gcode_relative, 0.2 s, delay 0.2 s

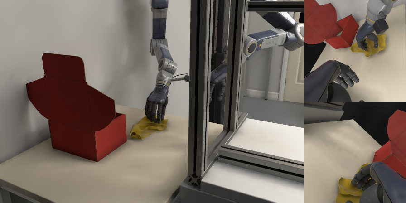R 409 -33 37, 12 1 -99, 98 14 12, 34, tips 15 22 124, 21 72 125, 4 72 126, -13 72 122, -28 75 109. L 345 173 143, 0 0 -100, -67 74 0, 39, tips 15 -20 124, 21 -74 125, 4 -74 125, -13 -75 122, -28 -76 109. Base. Camera 1452 559 549, -81 -49 -34, -51 86 -3

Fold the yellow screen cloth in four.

T1 G91 G1 X-0.2 Y0.4 Z-6.1 A0.0 B0.0 C0.0 S34.2
T2 G91 G1 X0.0 Y0.0 Z0.0 A0.0 B0.0 C0.0 S39.0
